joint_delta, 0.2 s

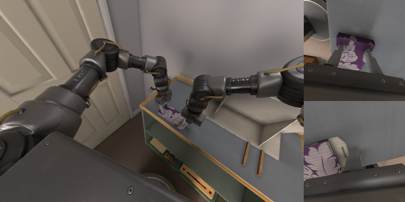R joints 102 1 -120 97 -64 11 24, 481 -62 31, -3 -8 -100, -35 -93 9, 0. L joints 96 20 -111 89 -60 16 51, 544 105 46, -9 -25 -96, 94 -35 0, 56. Torso joints 716. Base. Camera 123 30 571, 62 26 -74, 38 -93 0

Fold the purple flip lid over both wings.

R490496496491503494497500 L497499498497501500498501 B500500500
